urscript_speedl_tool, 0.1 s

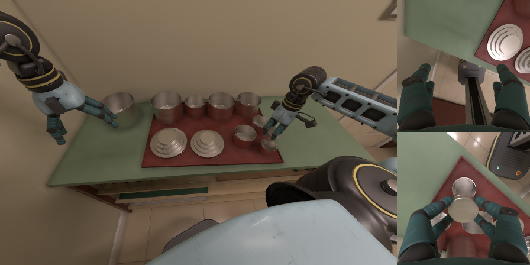R 300 434 352, -1 100 0, -76 0 -65, 35, tips 20 -25 130, 19 26 130, -19 26 130, -19 -27 130. L -311 295 255, 0 100 0, 89 0 45, 112, tips 19 66 131, 19 -66 131, -19 -66 131, -19 66 131. Base. Camera 566, 0 78 62, 100 0 0

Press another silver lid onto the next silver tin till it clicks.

speedl(in_tool([0.007, -0.002, 0.036, 0.04, 0.06, -0.08]), a=5) # right
rq_move(208) # right
set_thumb([0.000, 0.000, 0.000]) # right
set_index([0.000, 0.000, 0.000]) # right
set_middle([0.000, 0.000, 0.000]) # right
set_ring([0.000, 0.000, 0.000]) # right
speedl(in_tool([0.000, 0.000, 0.000, 0.00, 0.00, 0.00]), a=5) # left
rq_move(0) # left
set_thumb([0.000, 0.000, 0.000]) # left
set_index([0.000, 0.000, 0.000]) # left
set_middle([0.000, 0.000, 0.000]) # left
set_ring([0.000, 0.000, 0.000]) # left
set_base([0.000, 0.000, 0.00])
